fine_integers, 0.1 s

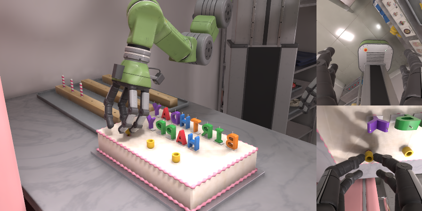R 621 -492 99, 29 -20 -93, 72 69 7, 12, tips 18 -14 146, 18 14 147, -18 22 147, -18 -22 147. L 378 87 50, 0 0 -100, 0 -100 0, 126, tips 18 74 147, 18 -74 147, -18 -74 147, -18 74 147. Base. Camera 1308 -376 414, -93 -5 -36, -4 100 -1
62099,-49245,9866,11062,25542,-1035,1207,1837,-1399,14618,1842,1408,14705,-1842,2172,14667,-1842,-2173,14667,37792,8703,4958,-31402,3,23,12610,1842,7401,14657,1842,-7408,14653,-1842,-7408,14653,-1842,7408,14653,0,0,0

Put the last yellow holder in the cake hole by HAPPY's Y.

62126,-49284,9340,11052,25530,-1044,0,1836,-576,14284,1842,302,14269,-1842,2177,14662,-1842,-2180,14663,37798,8705,4954,-31411,8,-1,12610,1842,7401,14657,1842,-7408,14653,-1842,-7408,14653,-1842,7408,14653,1,-2,-2
